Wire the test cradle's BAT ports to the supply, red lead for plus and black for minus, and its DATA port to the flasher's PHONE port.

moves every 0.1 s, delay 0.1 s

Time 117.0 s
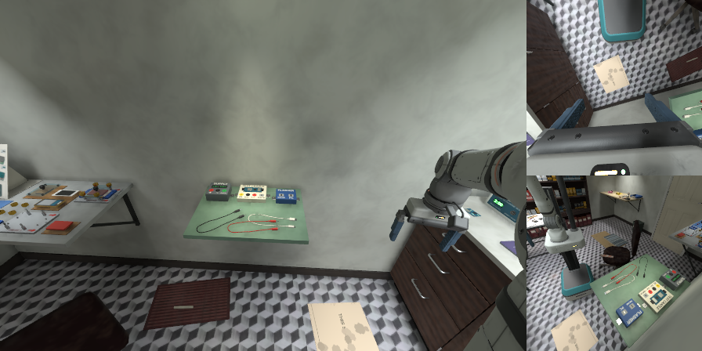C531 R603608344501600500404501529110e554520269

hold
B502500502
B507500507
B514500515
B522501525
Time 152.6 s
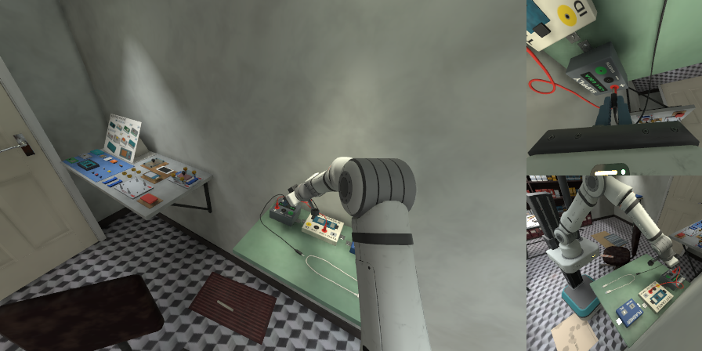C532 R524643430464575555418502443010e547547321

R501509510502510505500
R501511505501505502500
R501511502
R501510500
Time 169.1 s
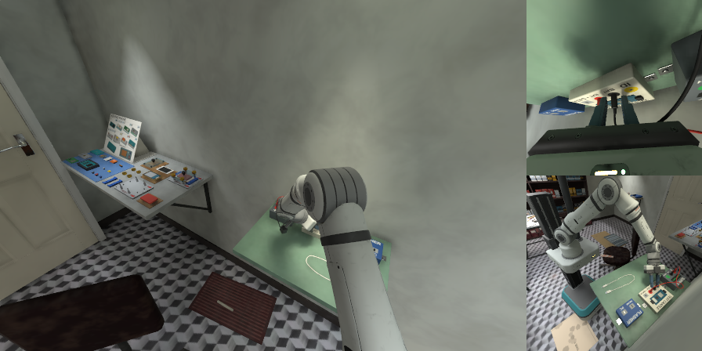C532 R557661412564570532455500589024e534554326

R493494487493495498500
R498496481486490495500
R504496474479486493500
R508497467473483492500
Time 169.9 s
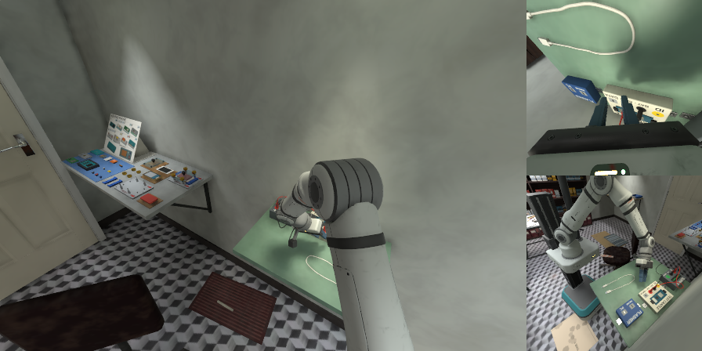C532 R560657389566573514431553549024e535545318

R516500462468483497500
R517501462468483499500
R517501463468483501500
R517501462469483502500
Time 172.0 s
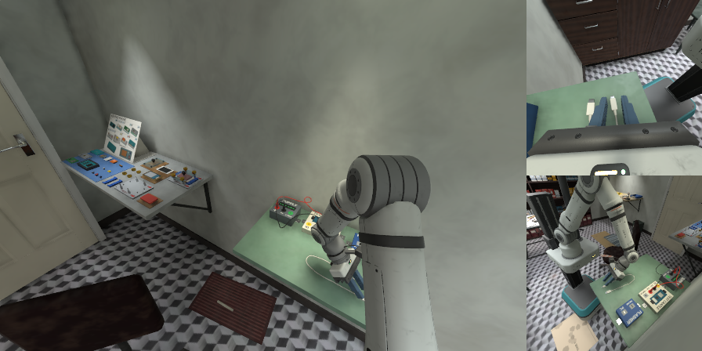C532 R580664340553571454435500424024e549543317

R502510502500493500500
R502512502499492500500
R502511502499492500500
R503510501500495500500
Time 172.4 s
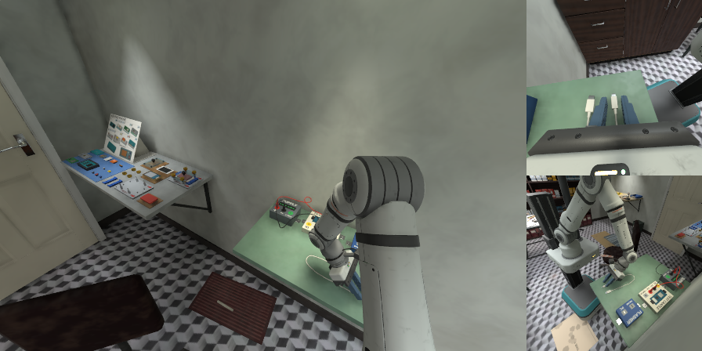C532 R580667341558571459442500418024e548544318

R502509500
R502509501
R501508501
R501506501
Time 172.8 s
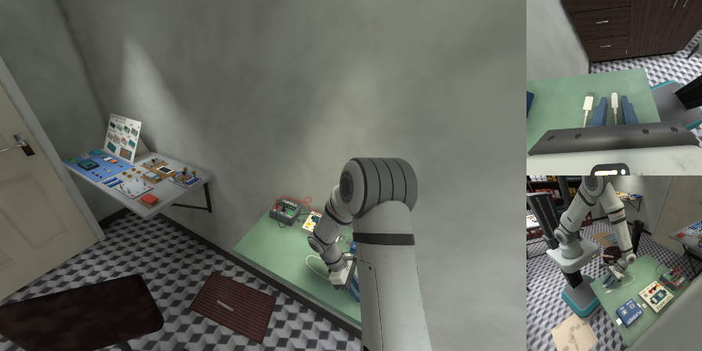C532 R581670341559571460444500417024e548546320

R501505501500500500475
hold
hold
hold
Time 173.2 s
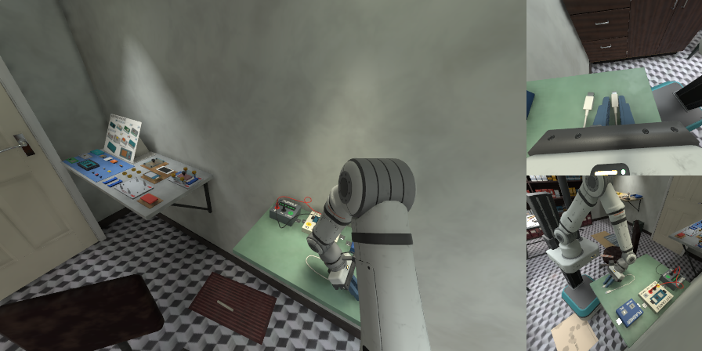C532 R581670341559570460444501417012e548546320

hold
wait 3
R502493501502500502500
R502480503505501503500
R501466509508504508500
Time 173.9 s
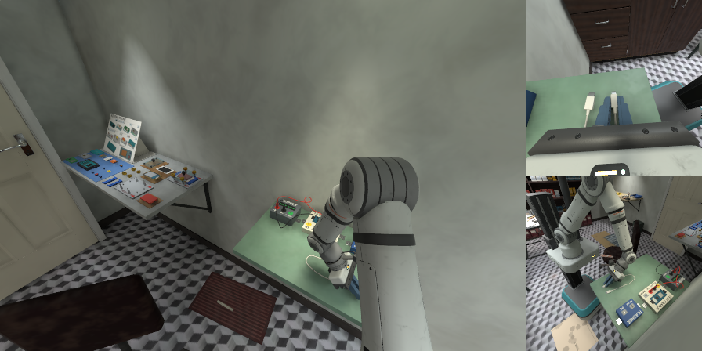C532 R581666341558572462444502417011e548542316

R499461515509508514500
R498464523510509519500
R498470527510508522500
R497477531510506523500
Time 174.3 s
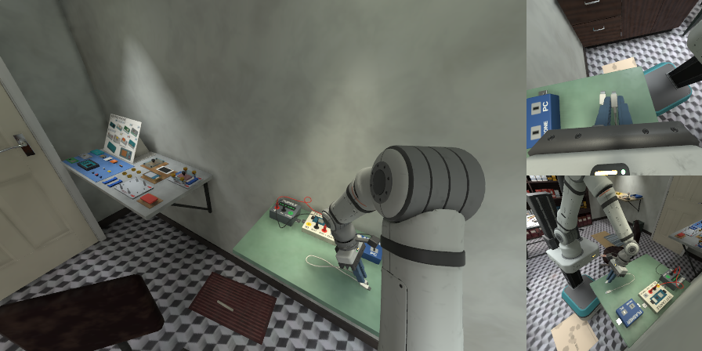C532 R580651349535588468435499424011e553533302

R497482533510504523500
R497487534510503523500
R497490535511501523500
R498492536513499523500
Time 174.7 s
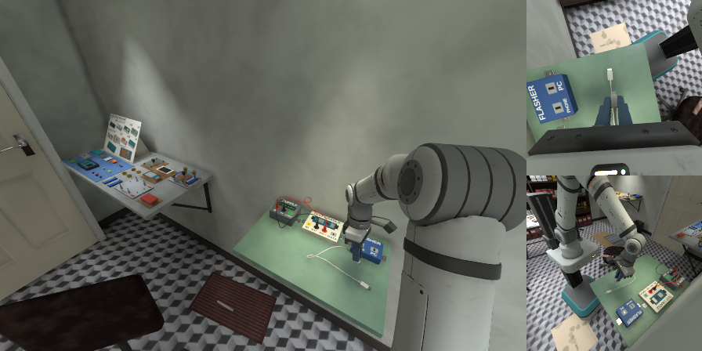C532 R578644362504598481434488426011e560532300

R498494536514498523500
R498497537515498522500
R498499538516498521500
R498501538517497520500
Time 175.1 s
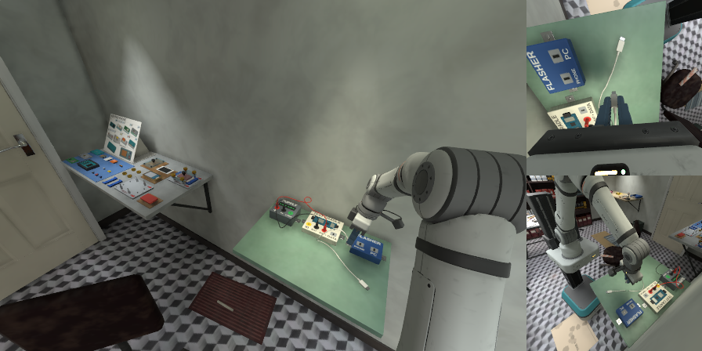C532 R577642377474597501441484421011e567535303

R498503538518497519500
R499506538519498518500
R499510538520499517500
R500516536520500515500
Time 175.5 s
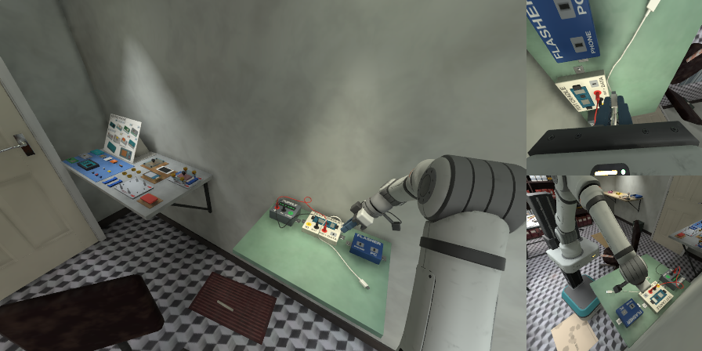C532 R576643392450584523447492416011e575542309

R500521532518501513500
R500524522512501510500
R500525512506501506500
R500521505502500503500
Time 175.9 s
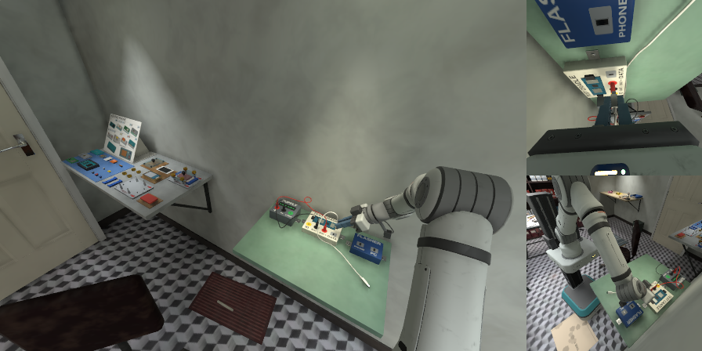C532 R576651402440570538447499415011e581550315

R500515502
R500510500
R500507500
hold
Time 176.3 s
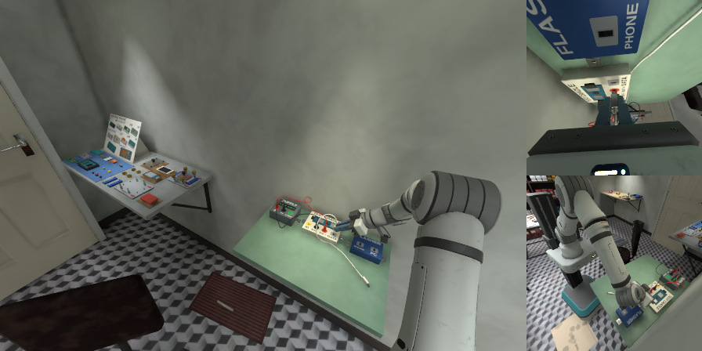C532 R576655402439570538447500415011e582553317

hold
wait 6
R501503501
R502506500500501500500
R502508500
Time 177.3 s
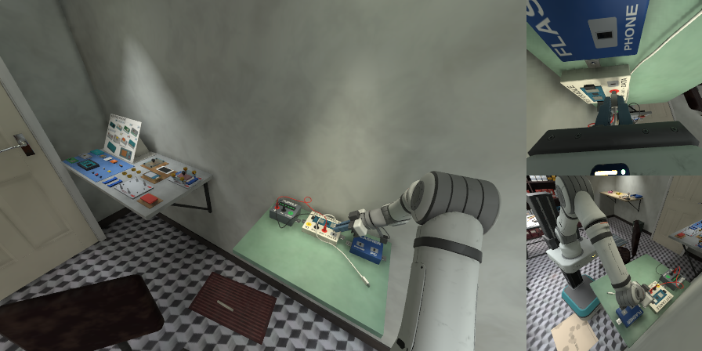C532 R575656402439570538447499415011e582553318

R503508500
R503508500499500499500
R502508500
R501507500
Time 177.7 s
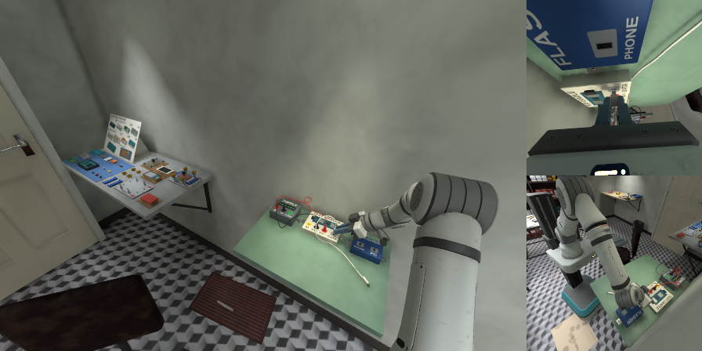C532 R576659402440571538446499416011e582554318

R501507501
R501508501
R501509501
R501510501
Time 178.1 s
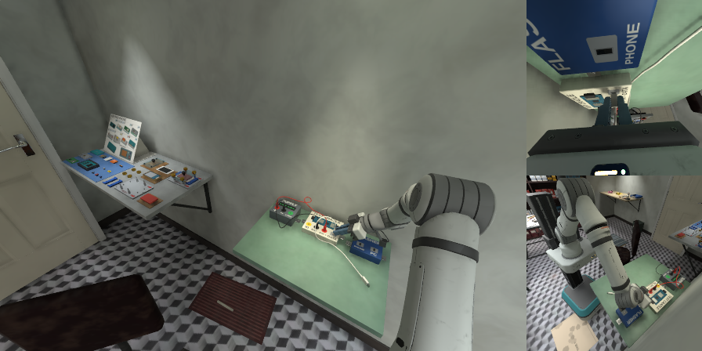C532 R576660402440570538446500416011e583555319

R500511501
R500511502
R500513502
R499515502
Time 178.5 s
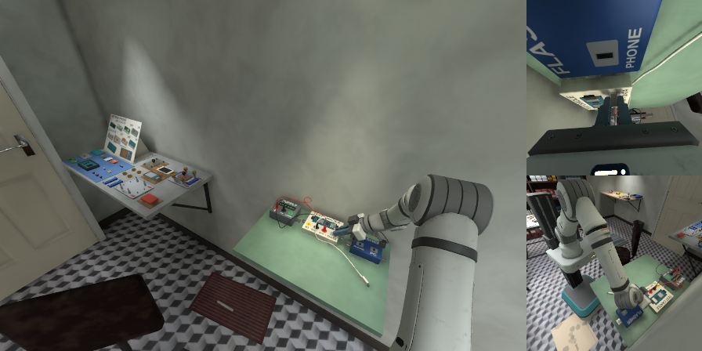C531 R576661402439569539446500416011e583556321

R501503502500500500500
R501503502499500499500
hold
hold
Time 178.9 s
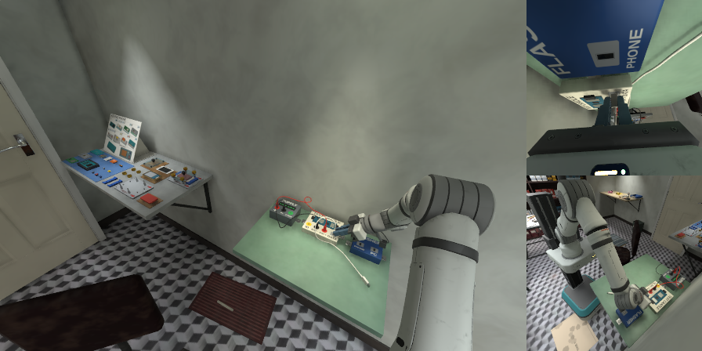C532 R576661402439570538447500415011e583555319

hold
hold
R501503501499501500500
R501502501
R501500501
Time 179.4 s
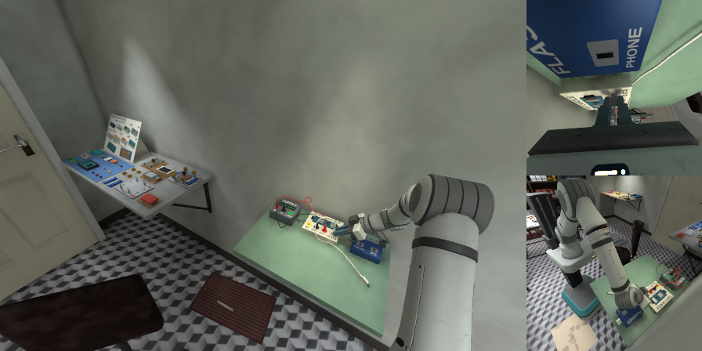C532 R576661402440570538446499416011e583555319

hold
hold
R501501501500500500514
R502501500
R506498498
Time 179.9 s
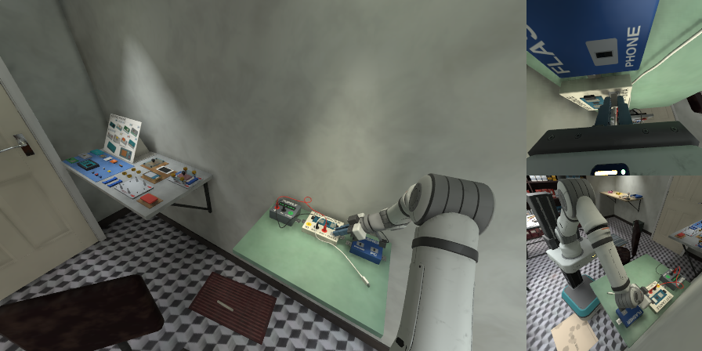C532 R576661402440571538446499416011e583555319

R511495494500500500508
R514493487499501501500
R514493482496503501500
R512495475487504501500
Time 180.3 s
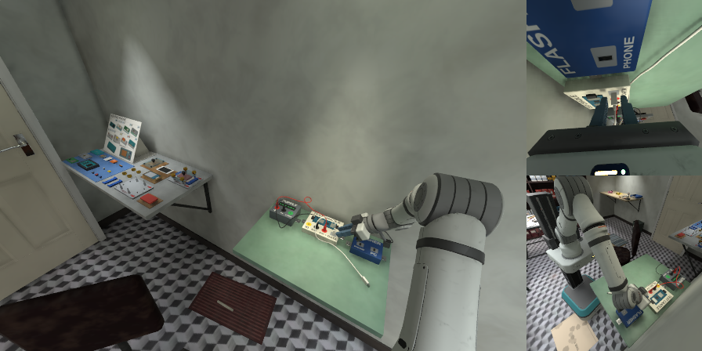C532 R580658398440571538445498417022e584552315

R509498470478503500500
R508500469473503498500
R507501470472503496500
R505502471472503493500
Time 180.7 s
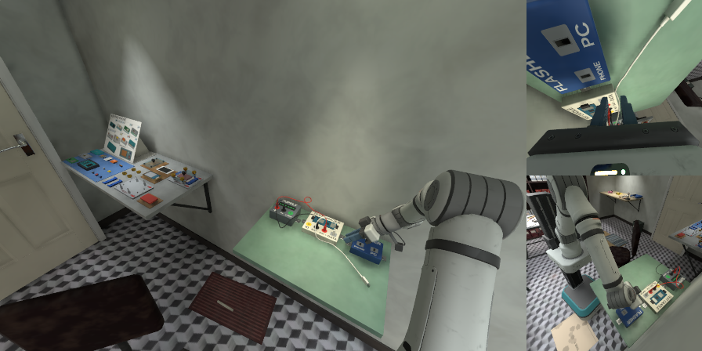C532 R583657386443580519440475424022e583549313

R505502473473503491500
R505503475474504489500
R505503476475504487500
R505503477476504485500
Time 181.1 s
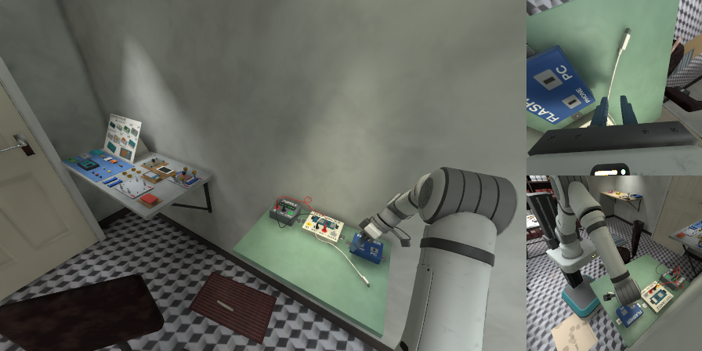C532 R585657375454588490432458440022e580549314

R505503478478504484500
R505503479479504482500
R506503480480504481500
R506503482481503480500
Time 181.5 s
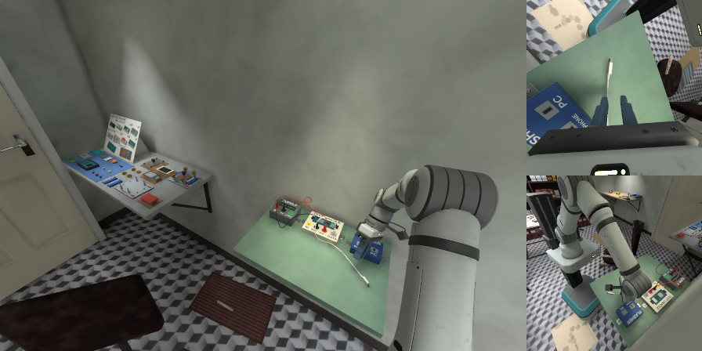C532 R586657366474590465419460457022e574549317

R506503483483503479500
R506503484484502478500
R505504484485502478500
R505505486487501478500
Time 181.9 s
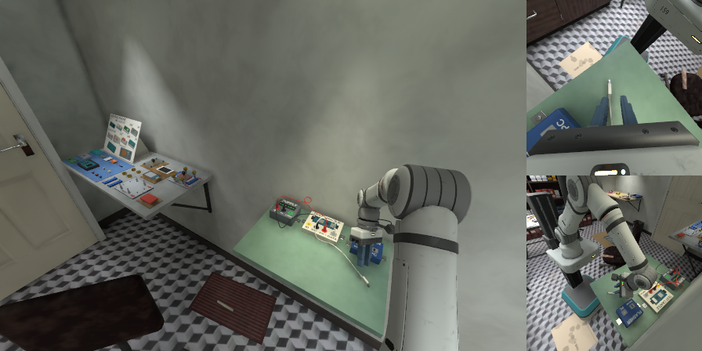C532 R588658359498583445408478469022e569551321

R505506488489500479500
R504507492492500484500
R504509495494500490500
R503511498496500495500
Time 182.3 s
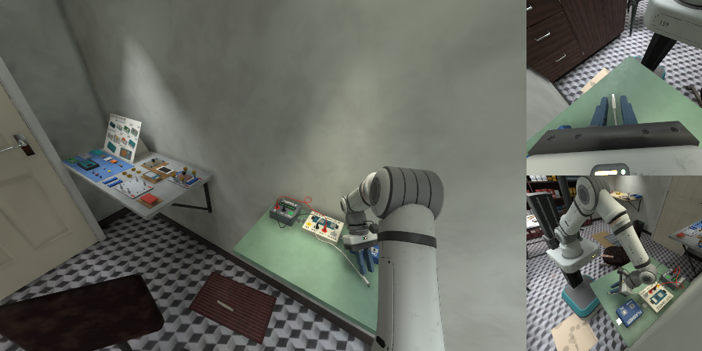C532 R590660354518573434404498471022e565555326

R501511499
R501509500
R501506501
hold
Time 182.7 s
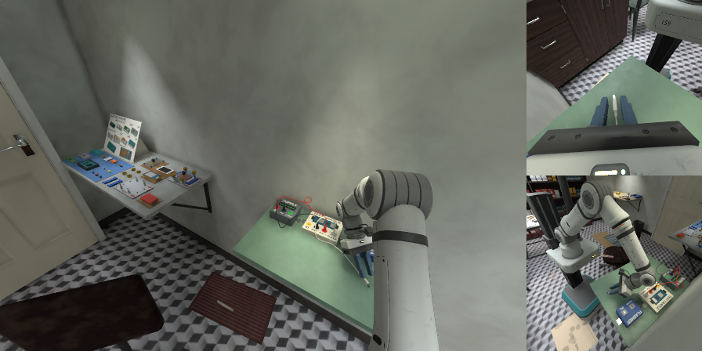C532 R590663353521570432404500471022e565557327

R501502501
hold
hold
R501506500500499500500
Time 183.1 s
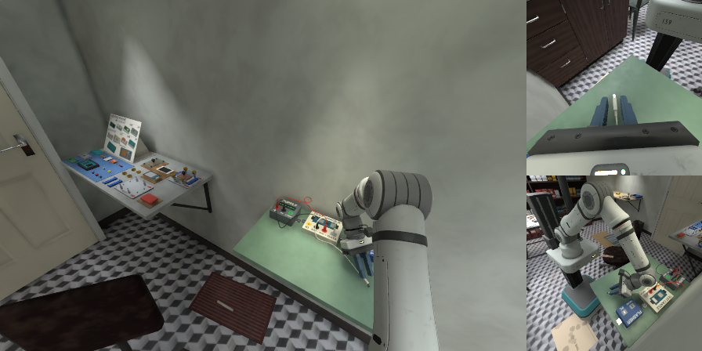C532 R590663354521571432404500471022e565557327

R501511500
R501515501
R501517501
R501515501
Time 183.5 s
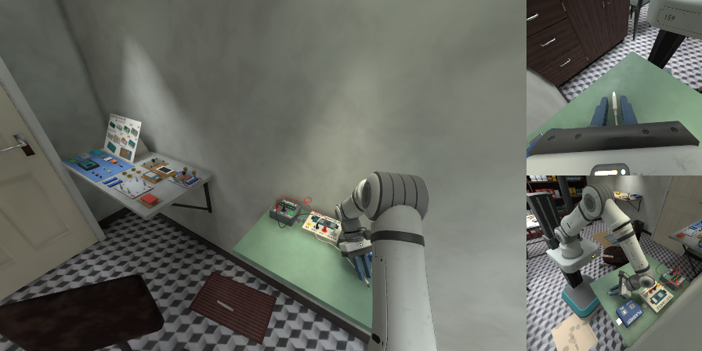C532 R590668354521571432404500470022e565560329

R501511501
R501506501
R501505500500500500478
hold
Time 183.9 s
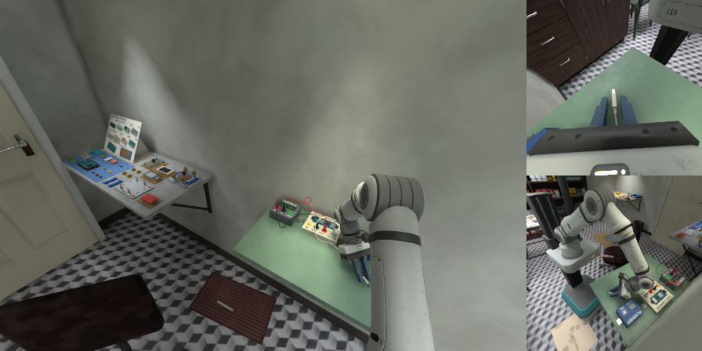C532 R590670354522570432405501470022e565561331

hold
R501505500501500501500
hold
hold
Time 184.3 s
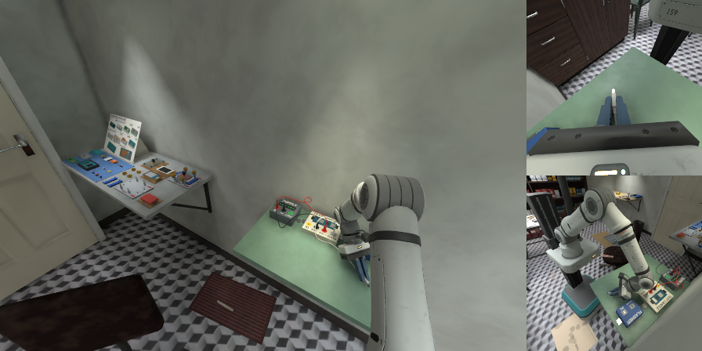C532 R590670354522571433405501470007e565561330

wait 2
R501495501502500498500
R503485502505499495500
R505479504508498488500
R507480506511497481500
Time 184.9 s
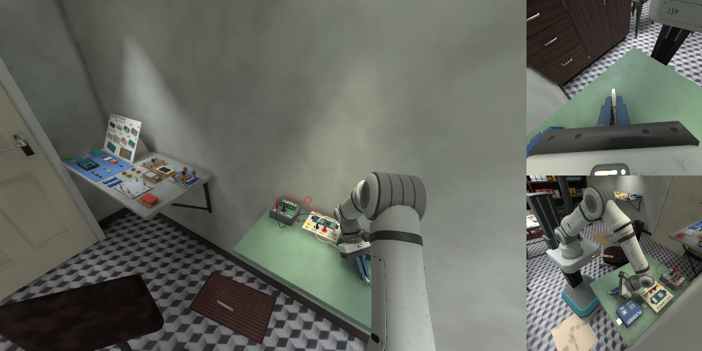C532 R590666354526572436405507469007e563555326

R508484509513496478500
R508485511515495478500
R508487511517495479500
R508488512519495480500
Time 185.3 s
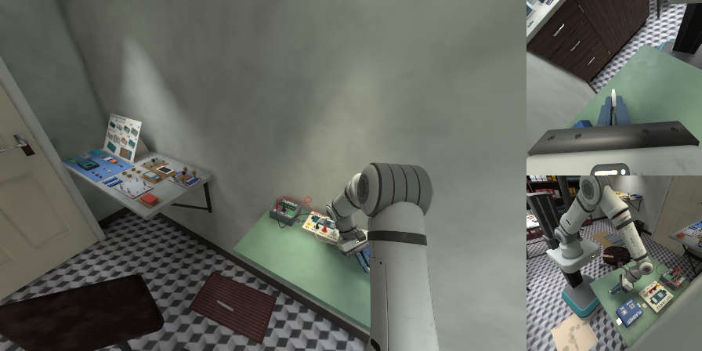C532 R593658358551572452414541469007e556548321

R507490513520496482500
R507490514522496484500
R507491515523495486500
R507492515525495489500
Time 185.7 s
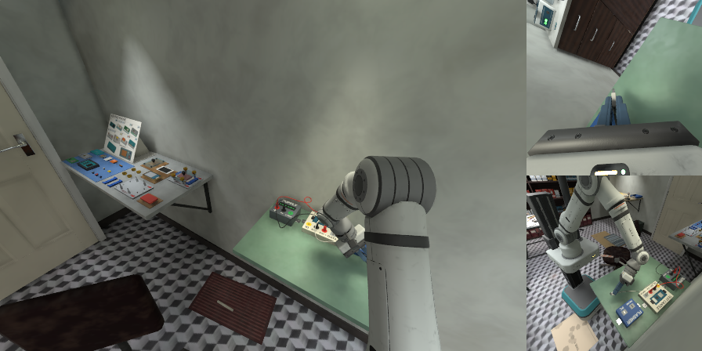C532 R595653363570567477429568481007e551542315

R506493516526495492500
R505494517528496495500
R505494517529496499500
R505495518529496502500
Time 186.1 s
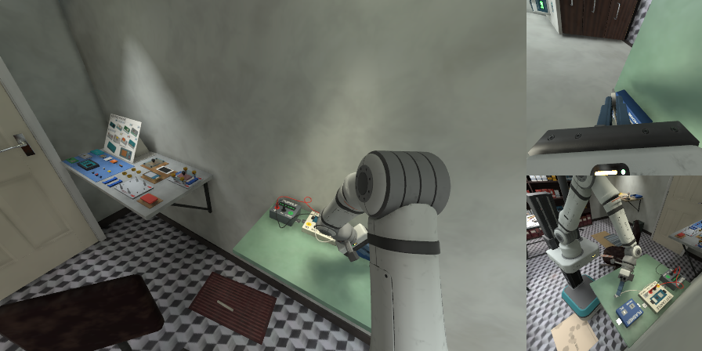C532 R597650370578562506437578504007e551537309

R504496517528497506500
R503497518527498509500
R503498517526499512500
R503499517525499514500
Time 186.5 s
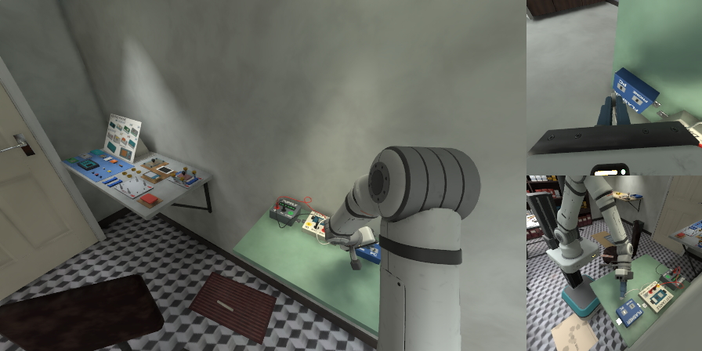C532 R598647376571562533430565530007e553534304

R502501516522500517500
R501501516520501518500
R501503515517502520500
R501504514515503520500
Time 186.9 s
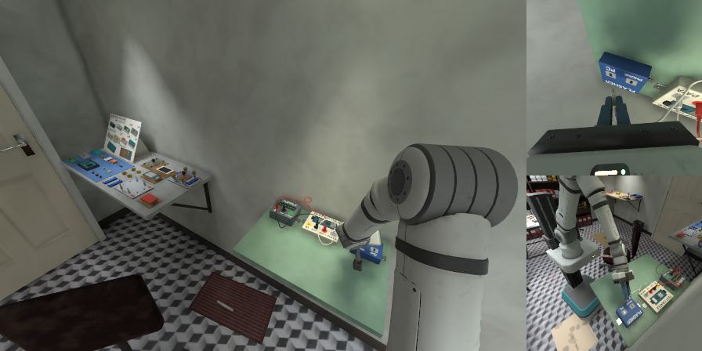C532 R598647383557564552419536546007e557532301

R502505513513503520500
R501507511510503518500
R501509508506502514500
R501511505503502510500
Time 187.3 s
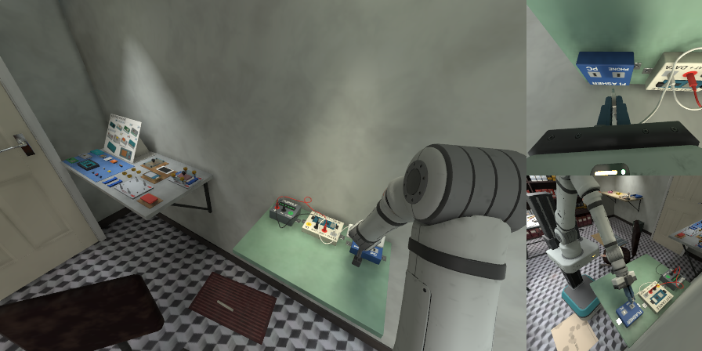C532 R598649387542568560415506553007e561533300

R501512503501501506500
R502512501
R502509500
R502507500
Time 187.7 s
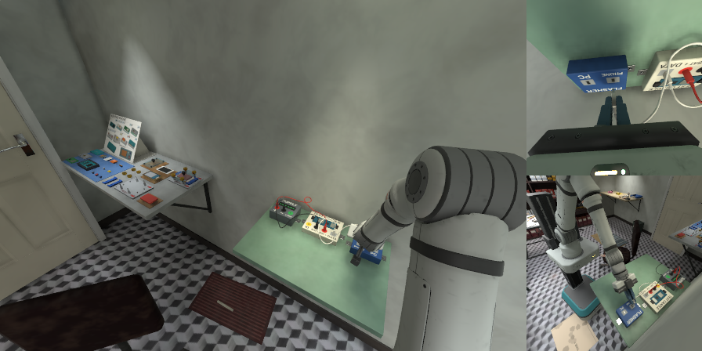C532 R598653388538570560416499554007e563534303

hold
hold
hold
hold
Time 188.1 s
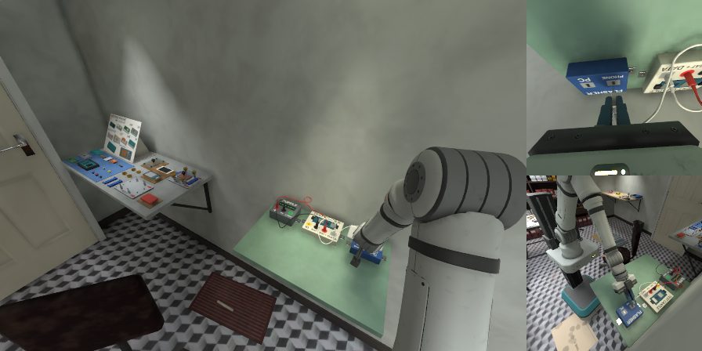C532 R598653388538570561416499554007e563534303

R501505500
R501507501
R501508501
R502508502
R502508501
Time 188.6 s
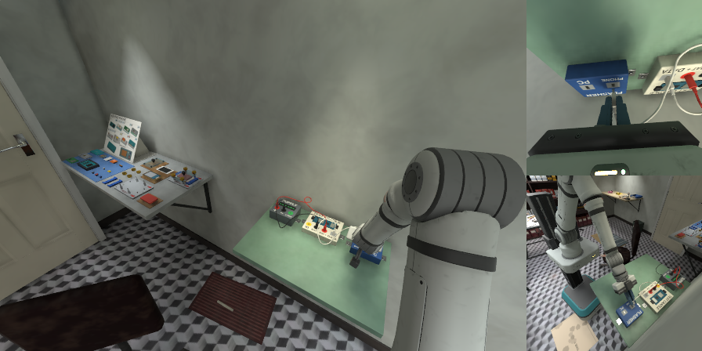C532 R598655388538570560416499554007e564536305

R502508501
R501508500
R501508500
R501508500
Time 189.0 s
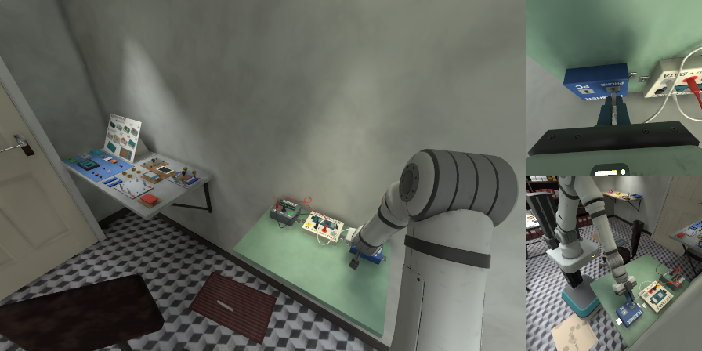C532 R598657389538570561416499554007e564537306

R502510500
R502512501
R502512502
R502514502
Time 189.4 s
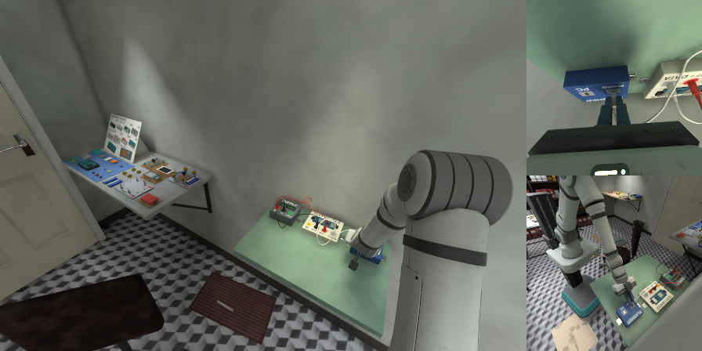C531 R598658389538569561416499554007e564538308

R503515502
R503516503
R502503501500500500500
R502503501499500500500
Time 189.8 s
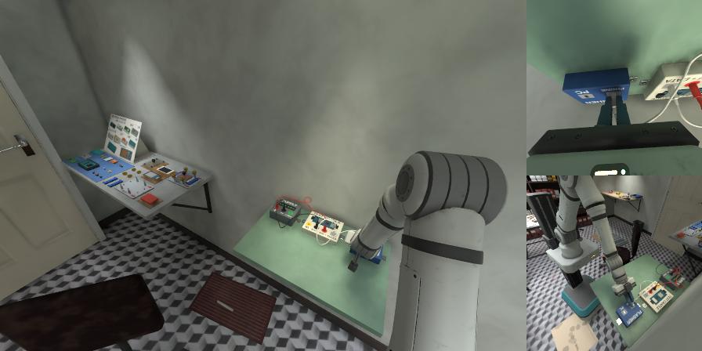C531 R598659389539569561416499554007e565538309

hold
hold
hold
hold
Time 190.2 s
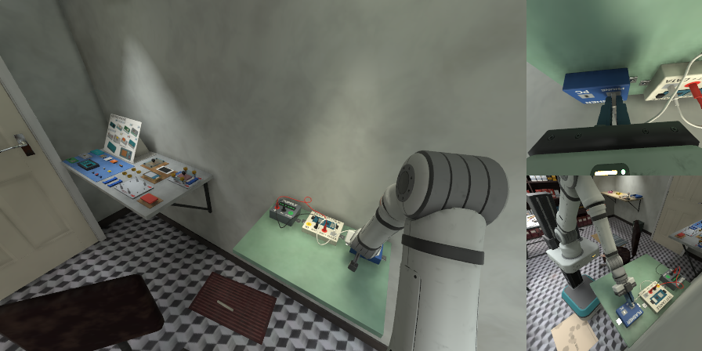C532 R598659389539569561416500554007e564538308

R502502501499500501500
R502500501
hold
hold
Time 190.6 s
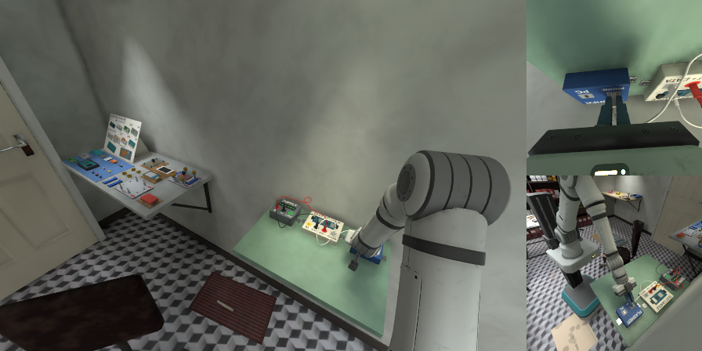C532 R598659388538571560416500554007e564538307

R502501501501500500514
R501501500
R498498496
R495496490
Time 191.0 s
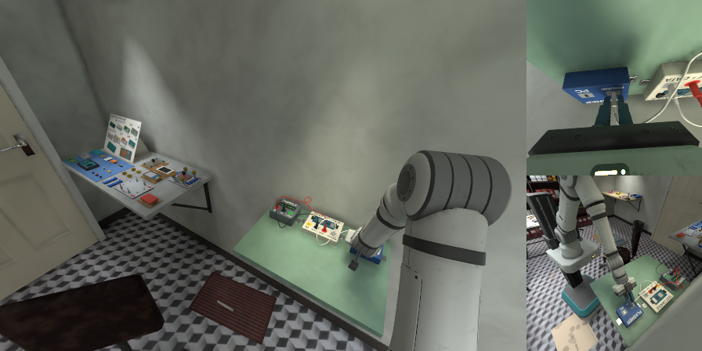C532 R597659388538570560416499554021e564537307

R492492484
R489488480500500500524
R485482474
R483476469
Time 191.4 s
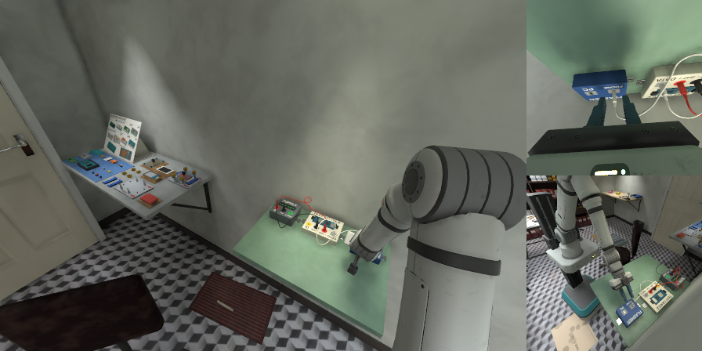C532 R592653380538570560416499554038e560531299

R482472467
R483472469
R485473472
R487474475
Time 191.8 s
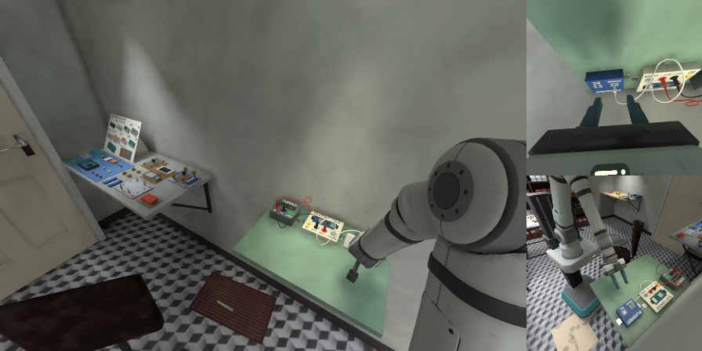C532 R584640367538570560416499554045e553522280

R490479480
R493485486
R497494494
hold
